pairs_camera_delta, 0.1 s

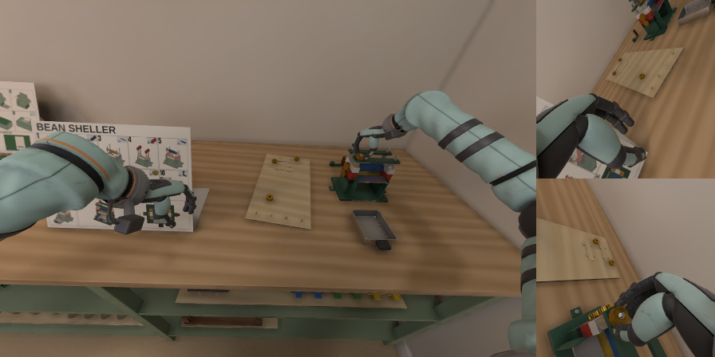R 302 -76 589, -4 78 62, -41 -58 70, 15, tips 7 25 103, 21 52 105, 4 53 105. L -188 79 386, -4 77 63, -44 55 -71, 30, tips 12 -18 105, 20 -61 105, 5 -61 105. Base. Camera 475, 4 -78 -63

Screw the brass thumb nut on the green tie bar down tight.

R: position x=-1 y=-1 z=+0 rotation rx=-0.1 ry=+10.4 rz=+9.1 grip=-15 thumb thumb_x=+11 thumb_y=+28 thumb_z=-12 index index_x=-3 index_y=-16 index_z=-6 middle middle_x=+0 middle_y=-15 middle_z=-7 | L: position x=+0 y=+0 z=+1 grip=-1 thumb thumb_x=+0 thumb_y=-1 thumb_z=+0 index index_x=+0 index_y=+0 index_z=+0 middle middle_x=+0 middle_y=+0 middle_z=+0 | base forward=+0 left=+0 turn_left=+0.0
